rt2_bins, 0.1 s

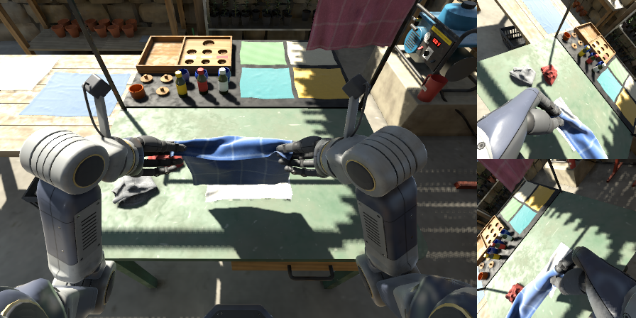R 444 -96 1106, 43 74 -51, 48 -67 -57, 0, tips 15 46 124, 22 52 126, 2 46 125, -13 47 121, -28 49 109. L 445 129 1106, 43 -74 -51, -48 -67 57, 0, tips 16 -43 125, 22 -52 126, 7 -50 127, -13 -47 121, -28 -49 109. Base. Head 0 52. Camera 116 -1 1494, 61 0 -79, 0 -100 0

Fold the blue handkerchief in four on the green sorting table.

0 127 128 128 128 128 128 255 128 128 128 128 128 128 128 128 128 128 128 128 128 128 128 127 128 128 128 128 128 254 128 128 128 128 128 128 128 128 128 128 128 128 128 128 128 107 130 128 128 128
